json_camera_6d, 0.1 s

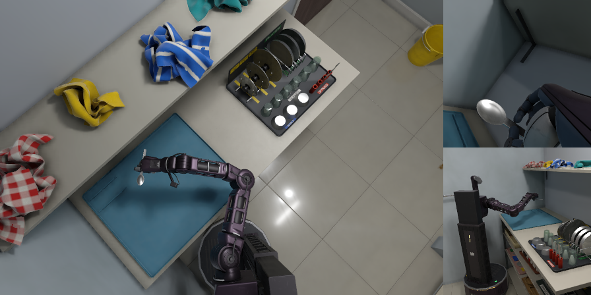R -337 98 1081, -64 24 73, -77 -23 -59, 1, tips 15 27 90, 16 47 92, 6 36 55, -8 33 50, -17 32 45. Base. Camera 1290, 0 -21 -98
{"arm": {"position": [-0.337, 0.098, 1.081], "rotation": [-0.024, 0.942, -0.335, -0.771, -0.231, -0.594], "gripper": 0.001, "thumb": [0.015, 0.027, 0.090], "index": [0.016, 0.047, 0.092], "middle": [0.006, 0.036, 0.055], "ring": [-0.008, 0.033, 0.050], "little": [-0.017, 0.032, 0.045]}, "base": [0.000, 0.000, 0.000]}

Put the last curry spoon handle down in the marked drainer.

{"arm": {"position": [-0.319, 0.082, 1.077], "rotation": [-0.070, 0.923, -0.378, -0.741, -0.302, -0.600], "gripper": 0.000, "thumb": [0.015, 0.032, 0.089], "index": [0.016, 0.043, 0.090], "middle": [0.006, 0.036, 0.055], "ring": [-0.009, 0.033, 0.050], "little": [-0.017, 0.032, 0.045]}, "base": [0.000, 0.000, 0.000]}
